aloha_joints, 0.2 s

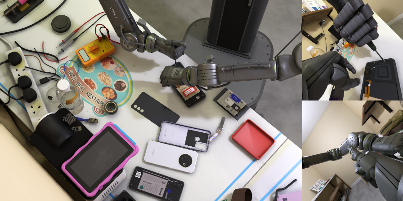R joints 43 58 -91 98 4 58 127, 319 -98 135, -64 76 9, 77 63 11, 0, tips 58 78 67, 19 36 50, 4 35 43, -10 35 39, -24 32 45. L joints 58 15 -88 83 85 -35 -33, 436 -133 37, 0 -21 -98, -1 98 -21, 6, tips 12 -26 104, 13 -52 106, 5 -37 62, -8 -34 55, -18 -33 50. Torso joints 716. Base. Camera 1045 67 1380, -36 -16 -92, -34 94 -3
[1.013, 0.257, -1.544, 1.455, 1.477, -0.618, -0.582, 0.07, 0.012, -0.026, 0.104, 0.013, -0.052, 0.106, 0.005, -0.037, 0.062, -0.008, -0.034, 0.055, -0.018, -0.033, 0.050, 0.743, 1.016, -1.586, 1.718, 0.076, 1.008, 2.223, 0.00, 0.058, 0.078, 0.067, 0.019, 0.036, 0.050, 0.004, 0.035, 0.043, -0.010, 0.035, 0.039, -0.024, 0.032, 0.045, 0.716, 0.000, 0.000, 0.000]

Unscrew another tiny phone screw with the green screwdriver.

[1.013, 0.256, -1.544, 1.454, 1.477, -0.618, -0.581, 0.08, 0.013, -0.026, 0.105, 0.013, -0.053, 0.106, 0.005, -0.037, 0.062, -0.009, -0.034, 0.055, -0.018, -0.033, 0.050, 0.743, 1.016, -1.586, 1.717, 0.077, 1.010, 2.224, 0.00, 0.054, 0.081, 0.067, 0.019, 0.038, 0.047, 0.004, 0.038, 0.044, -0.011, 0.037, 0.039, -0.024, 0.033, 0.044, 0.716, 0.000, 0.000, 0.000]
